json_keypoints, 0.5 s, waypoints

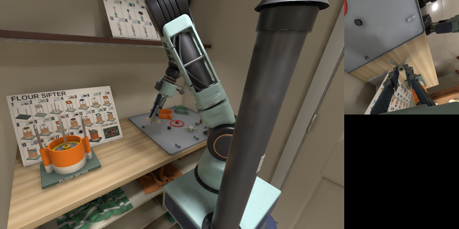R 452 -29 166, 11 40 -91, -97 25 0, 21. Base. Camera -167 374 499, 70 -59 -40, -63 -78 6
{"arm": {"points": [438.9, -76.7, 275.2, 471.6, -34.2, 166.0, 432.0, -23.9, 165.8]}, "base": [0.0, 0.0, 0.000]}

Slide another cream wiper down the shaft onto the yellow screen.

{"arm": {"points": [444.8, 101.6, 342.3, 477.6, 140.2, 233.0, 460.0, 149.8, 233.0]}, "base": [-0.1, -0.1, 0.000]}
